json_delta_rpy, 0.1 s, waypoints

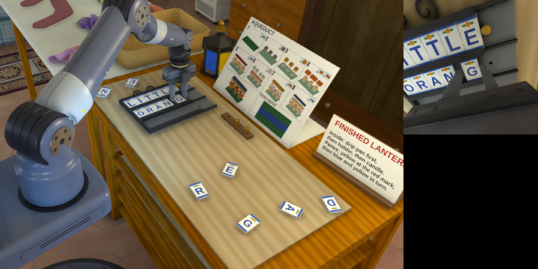R 637 194 43, 0 -1 -100, 99 -11 0, 41. Base. Camera -189 -713 878, 56 53 -64, 72 -69 6

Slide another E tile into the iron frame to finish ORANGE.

{"arm": {"position": {"x": 0.0, "y": -0.8, "z": 12.3}, "rotation": {"roll": -0.1, "pitch": 0.3, "yaw": -0.5}}, "base": {"forward": -0.1, "left": -0.2, "turn_left": 0.0}}
